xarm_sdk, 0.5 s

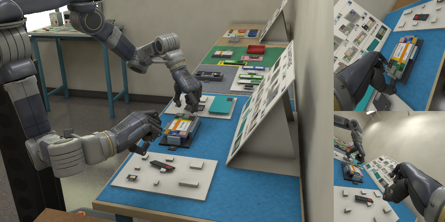R 477 -211 121, 43 64 -64, 36 53 77, 18, tips 17 24 107, 17 70 108, 6 44 74, -10 40 66, -22 39 59. L 469 122 54, 0 0 -100, -80 60 0, 36, tips 15 -12 112, 15 -82 113, 6 -43 74, -10 -40 66, -21 -39 60. Base. Camera 749 -922 528, -29 87 -40, 95 30 -4
right.set_servo_cartesian([477.1, -210.6, 120.8, 129.8, -0.3, 146.1])
right.set_gripper_position(163)
right.move_thumb(16.9, 23.6, 106.7)
right.move_index(17.0, 70.4, 107.5)
right.move_middle(5.8, 43.6, 74.1)
right.move_ring(-9.9, 39.9, 65.8)
right.move_little(-21.6, 38.8, 59.4)
left.set_servo_cartesian([469.5, 121.8, 54.1, -180.0, 0.0, -126.8])
left.set_gripper_position(319)
left.move_thumb(15.1, -11.5, 111.7)
left.move_index(15.0, -81.7, 113.0)
left.move_middle(6.2, -43.4, 74.1)
left.move_ring(-9.8, -40.3, 66.4)
left.move_little(-21.3, -39.2, 59.6)
base.move(0.0, 0.0, 0.0)

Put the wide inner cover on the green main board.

right.set_servo_cartesian([477.2, -210.6, 120.8, 129.9, -0.2, 146.1])
right.set_gripper_position(161)
right.move_thumb(17.4, 24.2, 106.7)
right.move_index(17.0, 70.2, 107.9)
right.move_middle(5.7, 43.7, 74.2)
right.move_ring(-9.9, 39.8, 65.8)
right.move_little(-21.3, 38.8, 58.6)
left.set_servo_cartesian([475.8, 195.3, 49.1, -179.7, 0.4, -160.8])
left.set_gripper_position(320)
left.move_thumb(15.0, -11.5, 111.9)
left.move_index(15.7, -81.8, 112.9)
left.move_middle(6.4, -43.5, 74.8)
left.move_ring(-9.8, -40.4, 66.6)
left.move_little(-21.1, -39.2, 59.6)
